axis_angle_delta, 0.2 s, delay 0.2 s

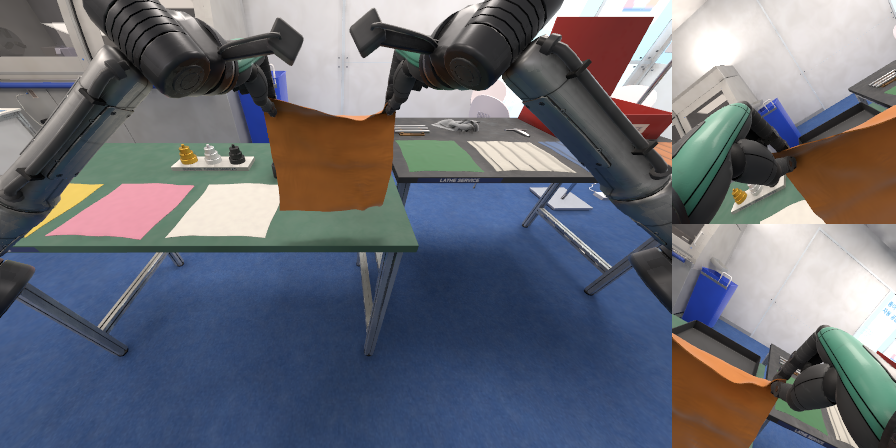R 625 -97 296, 58 10 -81, 81 0 58, 0, tips 15 38 125, 18 48 125, 7 45 63, -10 43 56, -22 42 51. L 622 112 293, 59 -10 -80, -81 0 -59, 0, tips 15 -40 125, 17 -51 125, 7 -45 63, -10 -43 56, -22 -42 51. Base. Head 0 28. Camera 191 0 395, 75 0 -66, 0 -100 0

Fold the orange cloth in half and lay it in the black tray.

right position: 0.1 0.0 0.5; rotation: -0.09 1.00 -0.05 1.0; thumb: 0.2 2.0 -0.7; index: 0.3 -1.8 -0.9; middle: 0.0 -0.1 0.1; ring: 0.0 0.0 0.0; little: 0.0 0.0 0.0
left position: 0.1 0.0 0.5; rotation: 0.04 1.00 -0.01 0.8; thumb: 0.2 -1.9 -0.8; index: 0.4 2.0 -0.9; middle: 0.0 0.0 0.0; ring: 0.0 0.0 0.0; little: 0.1 0.0 0.0
base: 0.0 0.0 0.0
